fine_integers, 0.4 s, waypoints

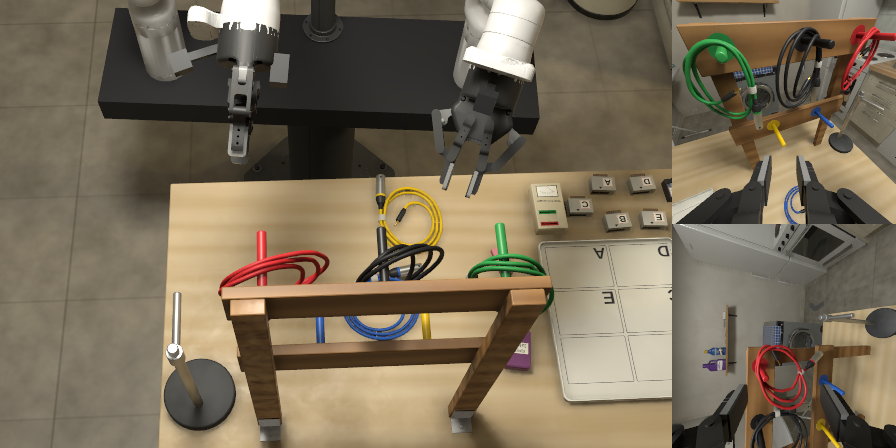R 615 -83 1314, 91 -4 -41, -41 -7 -91, 73. L 593 210 1224, 80 -28 -53, -33 -95 0, 26. Camera 1172 37 2215, -45 0 -89, -3 100 2
61479,-8312,131368,-15673,15001,-10593,7254,59265,20965,122431,25787,-4344,14370,2626

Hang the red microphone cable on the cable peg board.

done
